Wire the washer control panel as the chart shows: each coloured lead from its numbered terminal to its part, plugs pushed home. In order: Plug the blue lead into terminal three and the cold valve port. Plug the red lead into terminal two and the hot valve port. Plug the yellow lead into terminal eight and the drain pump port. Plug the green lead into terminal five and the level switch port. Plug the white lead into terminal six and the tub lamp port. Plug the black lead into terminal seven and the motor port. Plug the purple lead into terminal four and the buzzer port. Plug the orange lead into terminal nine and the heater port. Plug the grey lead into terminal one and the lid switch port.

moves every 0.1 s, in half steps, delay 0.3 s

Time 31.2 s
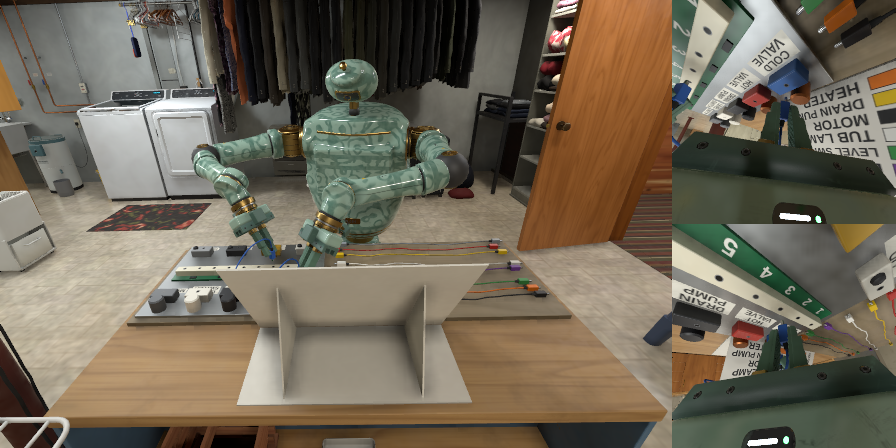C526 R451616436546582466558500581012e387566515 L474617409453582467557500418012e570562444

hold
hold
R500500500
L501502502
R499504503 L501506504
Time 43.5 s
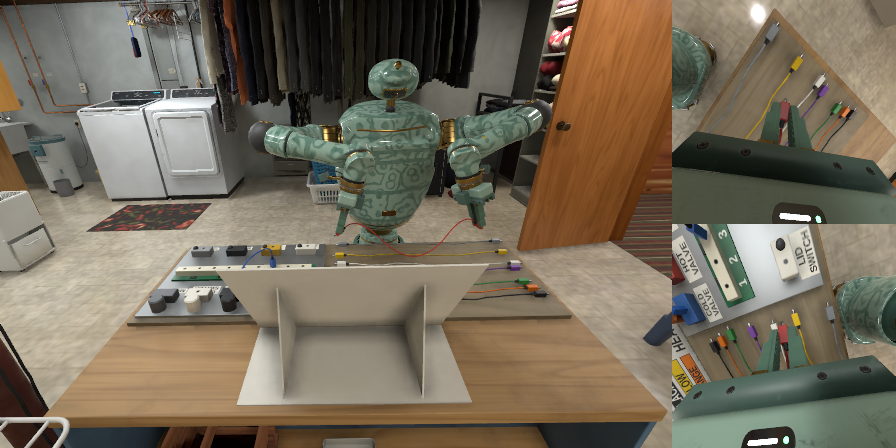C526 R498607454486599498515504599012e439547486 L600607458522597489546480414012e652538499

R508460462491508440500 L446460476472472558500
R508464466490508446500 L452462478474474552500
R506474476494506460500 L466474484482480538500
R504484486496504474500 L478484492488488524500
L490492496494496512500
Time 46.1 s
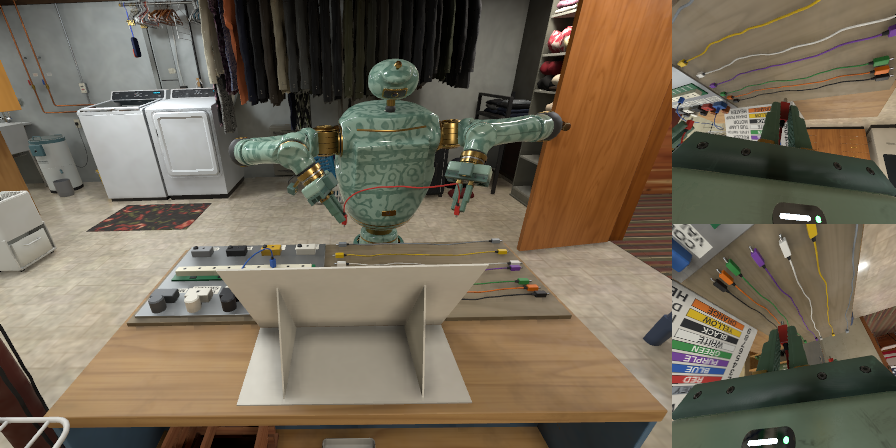C526 R500593440555582484528500596012e421558502 L580593448466582454581500441012e661547504

B517471451
B518469448
B519470448
B518471450
B516473455
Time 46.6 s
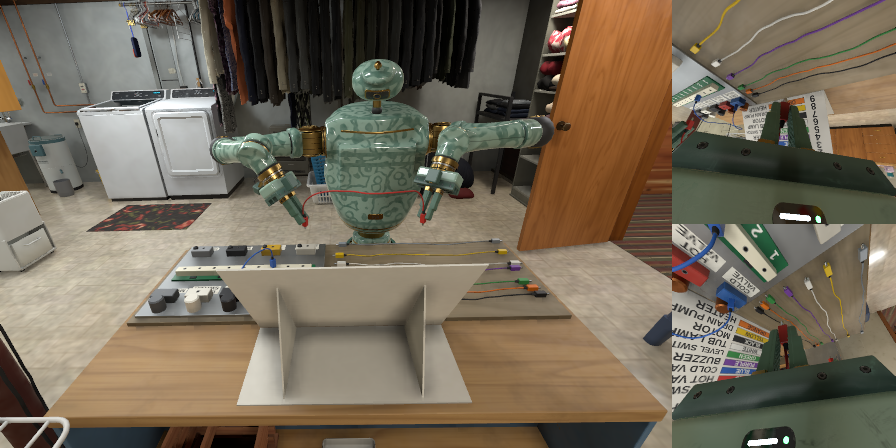C526 R471593439553582477541500591012e402558511 L550593436461582459572500431012e641547483

B514478462
B511484472
B506491484
hold
L505496502499500503500
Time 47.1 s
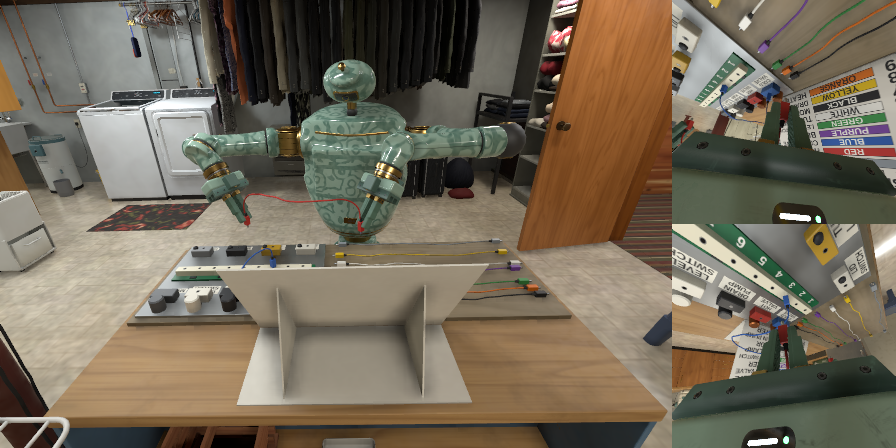C526 R430593445548582467557499582012e376558529 L507593427454582467558500418012e604547454

hold
hold
hold
hold
R510500488 L487502505
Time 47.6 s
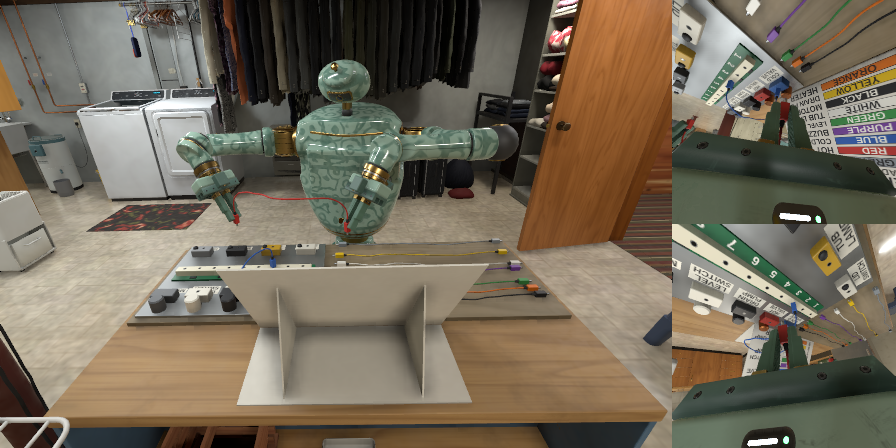C526 R427593446547582467558500581012e375558530 L504593427453582468556500417012e603547453

R520504472 L467506508
R535510449 L438510511
R550512427 L415514518
R560514413 L399516521
R564516407 L392518524
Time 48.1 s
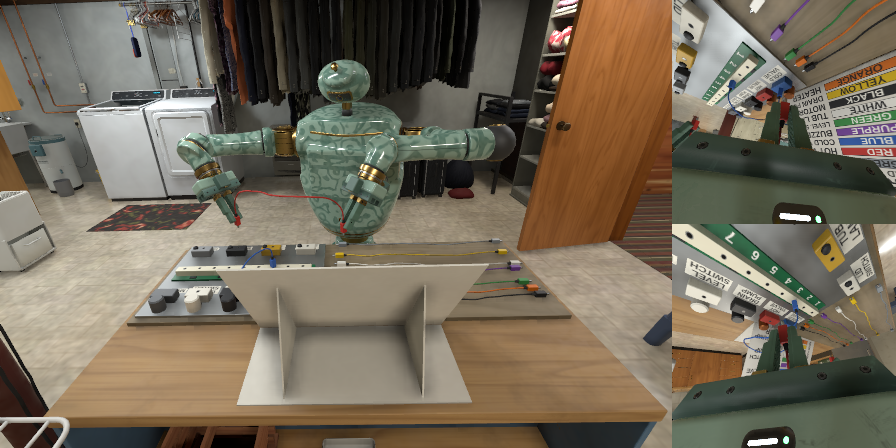C526 R430594442547582467558499581012e377559523 L499594428453582468556500417012e595546450

R565520409 L392522524
R561526416 L400526523
R545538437 L426540518
R528552460e532522470 L455554510
R513562483e515526488 L479562506
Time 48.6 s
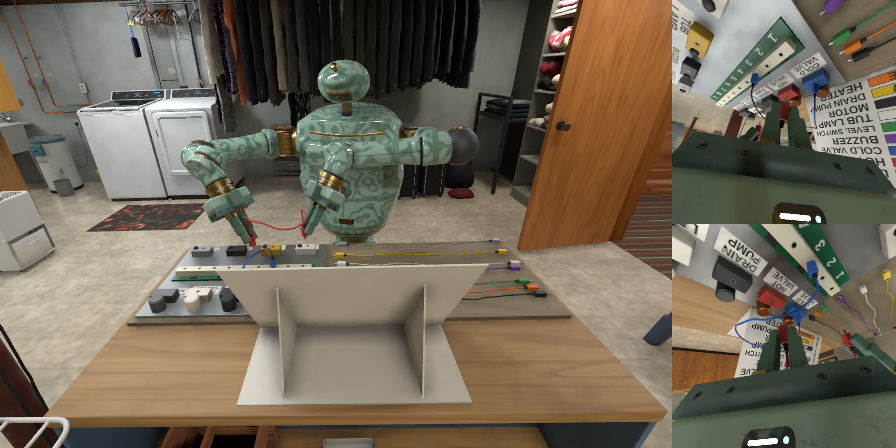C526 R446599417547582468558499582012e393561498 L471600434453582468556500417012e566548445

R502562495 L494562502
R501548502498500501500 L501548502
R501530502 L503530501
R501512502 L503512501
R501504502 L500504500500498500500
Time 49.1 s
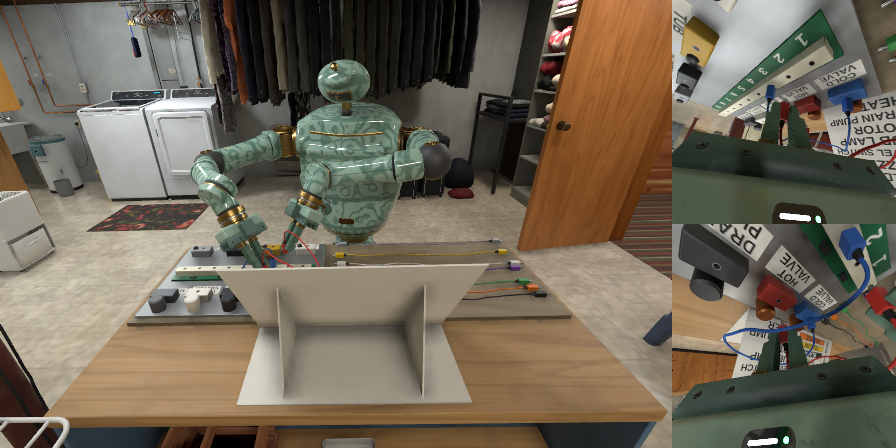C526 R451614410547582467558500581012e398568494 L462615436453582468556500417012e559558444

hold
L501500502
hold
hold
hold
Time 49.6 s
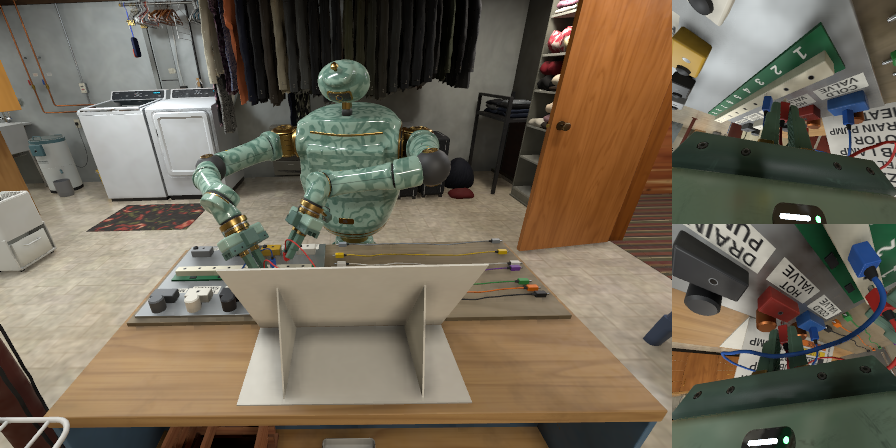C526 R451617410547582466558500581012e398570494 L462618435453582467557500418012e559559444

hold
R498498501 L500498500
R496498501 L498498501
L498498501
hold
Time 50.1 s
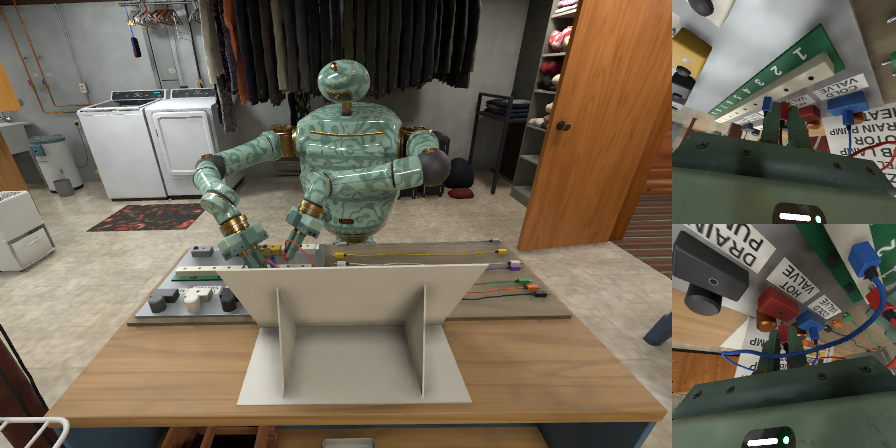C526 R451617410547582466558500581012e398570494 L462618436453582467557500418012e559559444

hold
R501502502 L503504503
R501508502 L504508505
R501512502 L501512504
R500514500 L501512502
R500514500 L501512502
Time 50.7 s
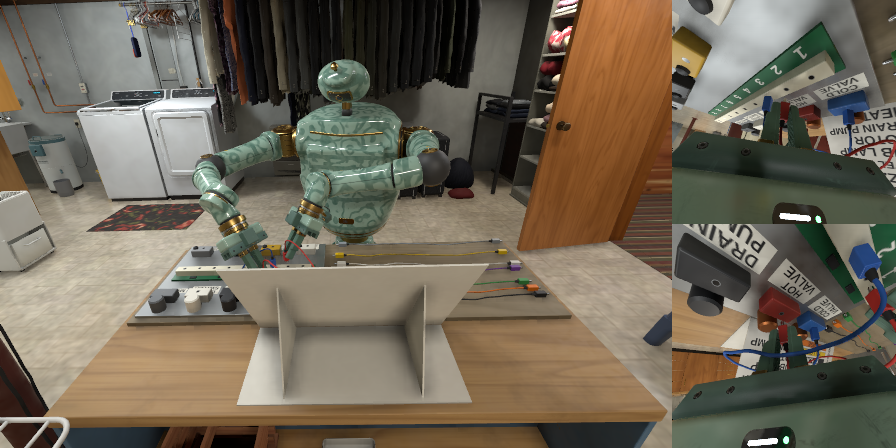C526 R451618410547582466558500581012e398570494 L462619436453582467557500418012e559560444

R501512502 L501512502
R499512503 L501514502
R498516501 L500518500
R498520501 L500518500
R498522501 L500520500
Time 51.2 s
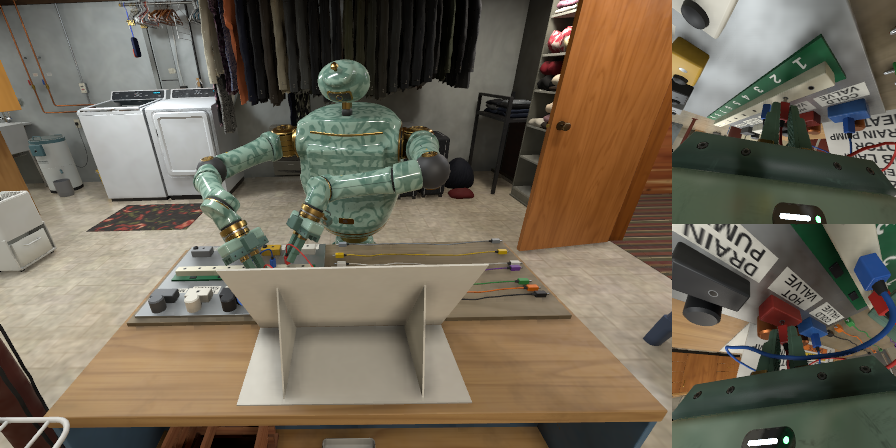C526 R451621410547582466558500581012e398572494 L462621436452582467557500418012e559562444

L500520500
hold
hold
hold
hold
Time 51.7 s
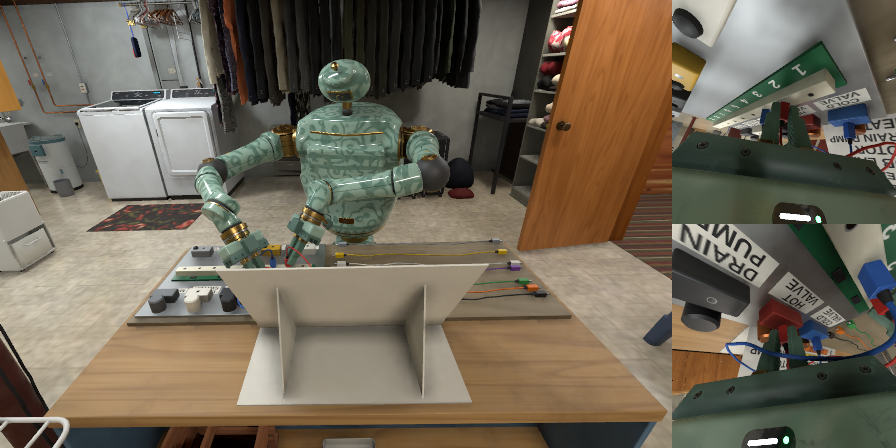C526 R451623410547581465558500581012e398573495 L462624436452581466557500418012e559564445

R498502501 L500504500
R499496503 L500498500
L501496502e497488499
R499494503
hold
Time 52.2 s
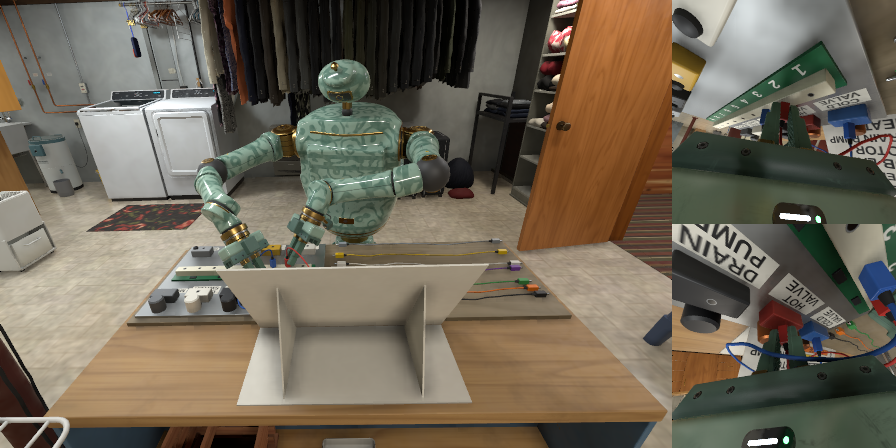C526 R451623410547581466558500581012e398573495 L462624436452581467557500418012e559563444

hold
R501498502
hold
hold
hold
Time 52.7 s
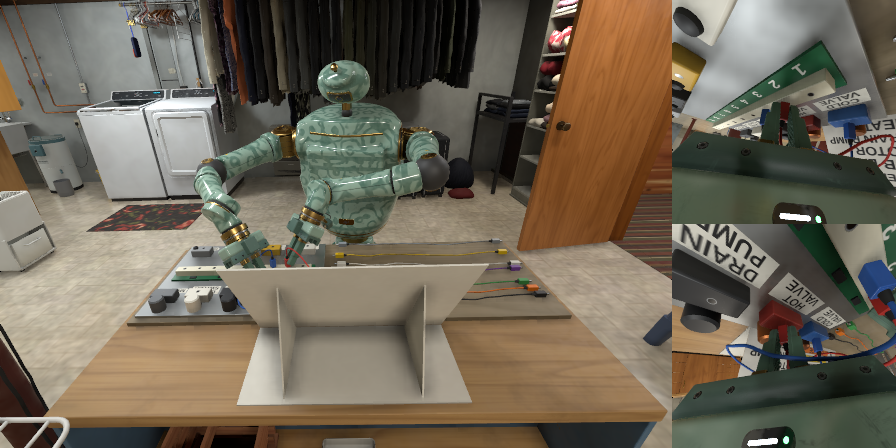C526 R451623410547582466558500581012e398573494 L462624436453582467557500418012e559562444

R499498503500500500510 L501496502500500500510
R499498503500500500509 L501498502500500500509
R499498503
hold
R496494501 L503496501
R490482508 L509484507
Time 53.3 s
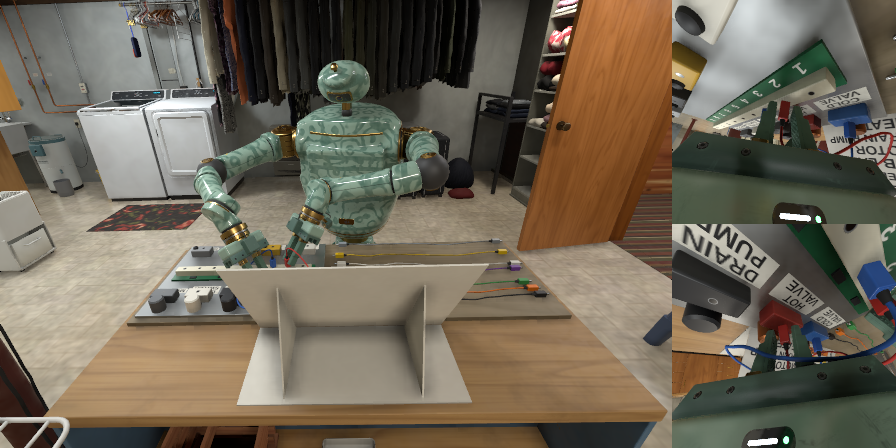C526 R451623410547582466558500581021e398573494 L462623436453582467557500418021e559562444

R482464515 L518466515
R474446522 L529446522
R470428523 L532428525
R473412520 L529414522
R480410516 L521410516
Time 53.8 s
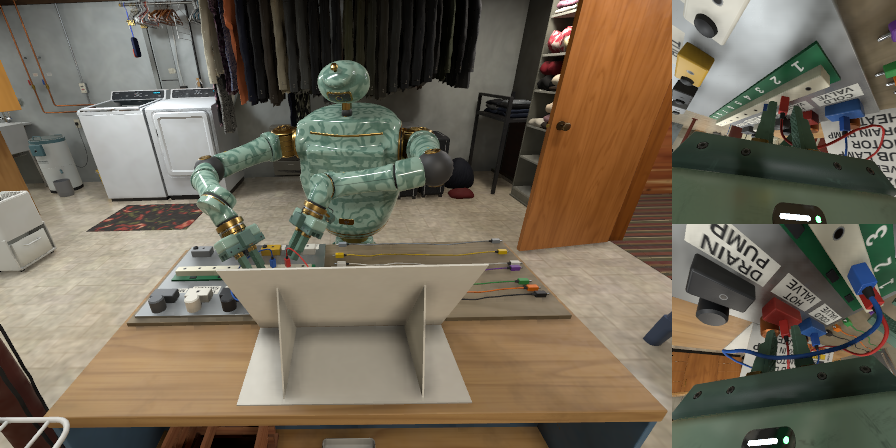C526 R448617412547582466558500581021e396571496 L465618438453582467557500418021e561559444

R489426510 L512426510
R496450506 L506450506500502500500
R498476501 L503476503
R500494500
hold
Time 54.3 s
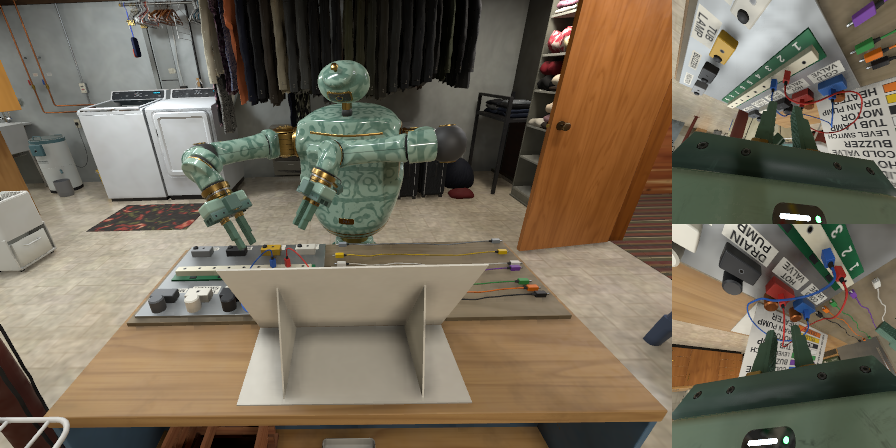C526 R442595416547582466558500581021e390560501 L471596442452582467557500418021e568544446

hold
hold
hold
R503500501
hold
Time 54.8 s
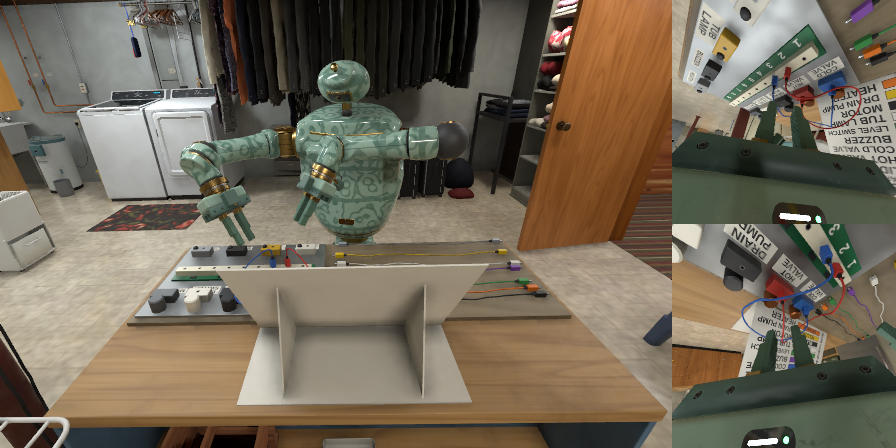C526 R442595416547582466558500581021e391560501 L471596442452582467556500417021e568543446

hold
hold
hold
hold
B498504506
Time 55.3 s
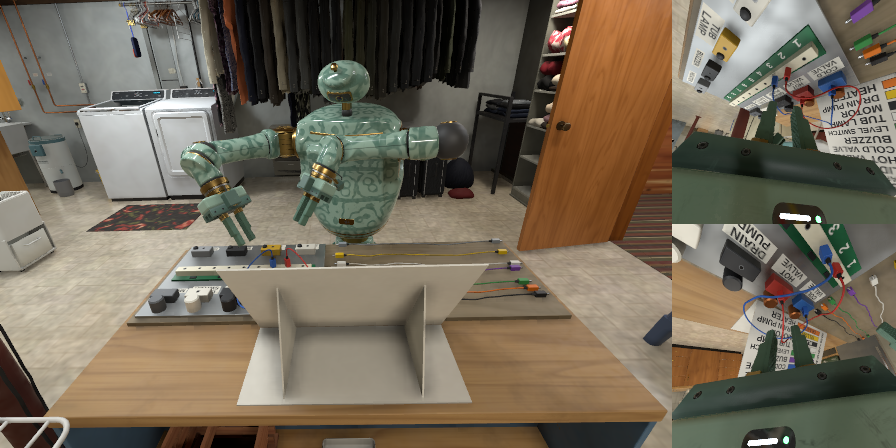C526 R442595416547582466558500581021e391560501 L471596442452582467556500417021e568543446

B492512520
B486522536
B480531550
B476536559
B474539564
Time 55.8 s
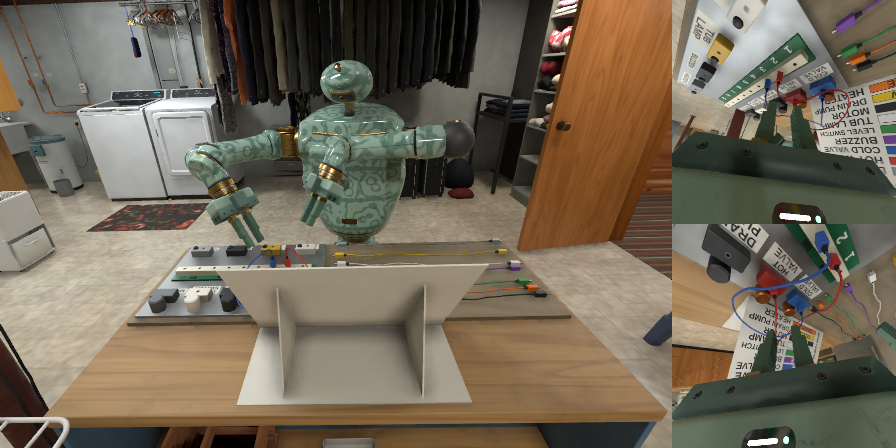C526 R452595414548582469555500584021e395560498 L479596442454582466560500420021e574543448

B474539563
B476535558
B480529548
B487521533
B494510515
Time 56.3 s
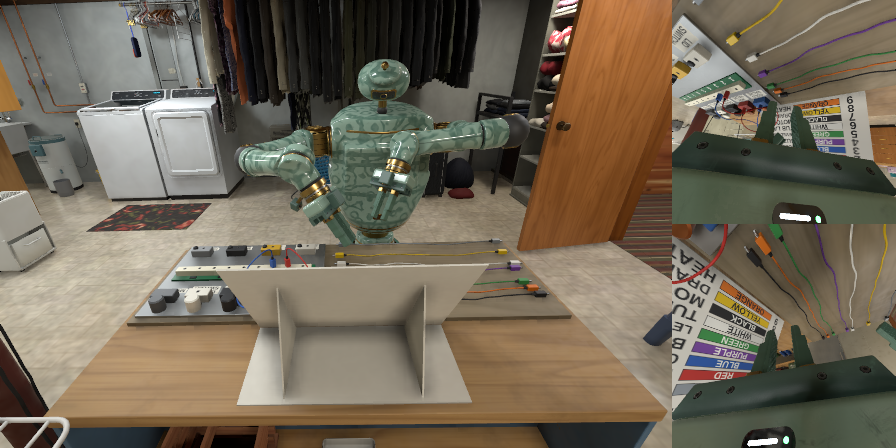C526 R510595414554582480534500594021e433560482 L531596447463582456576500435021e619543473

hold
hold
hold
hold
R494502510500498508500 L514502504504504492500
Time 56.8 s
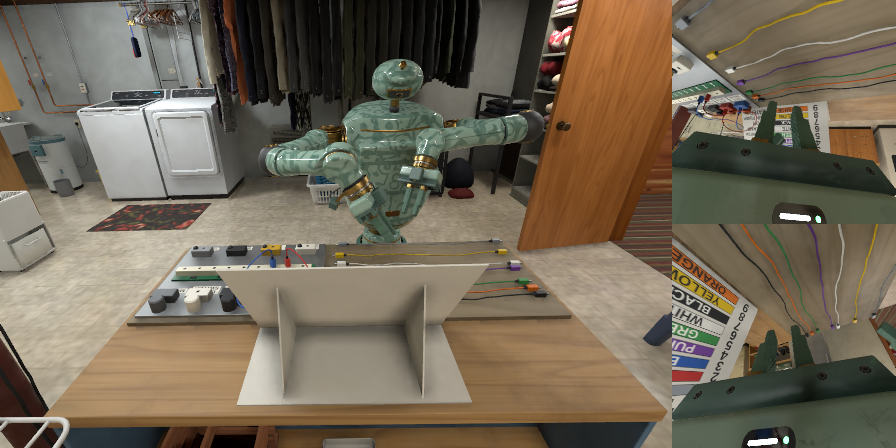C526 R529595417555582485527500596021e452560478 L547596451466582453581500442021e638543488

R484508520502498520500 L532508504508510482500
R474514536506496536500 L560514509516518468500
R468518550508492550500 L586518511522524454500
R459522558507492558500 L600522513527528446500
R455526562507492562503 L604524513529530442503
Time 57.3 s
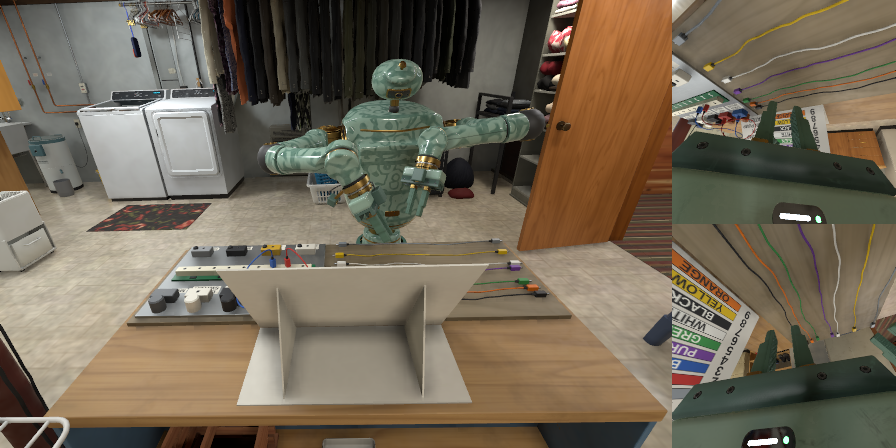C526 R526597421543589487525502597021e452557478 L555598452475589461576493436021e640541489

R453526564507492564500 L606526513531530440500
R453524564509492566500 L608526513531530438500
R453526566509492566500 L612526515531530438500
R453526566509490566504 L614524513531530438500
R453526566509492566500 L612524513529530438500
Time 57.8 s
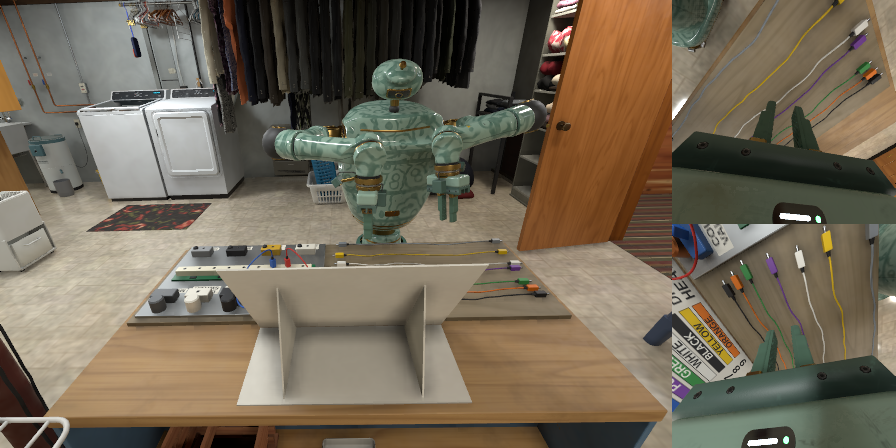C526 R515604438488599495514506599021e460545476 L583605455519597487546480414024e639536491

R453526564509492566500 L610526513529532438503
R455528562509492562500 L604530513529530440500
R459534556507494556500 L596534511525526446500
R470550544506496544500 L572550509518520458500e492546484
R482562530504496530500 L546562506512514472500e492558482
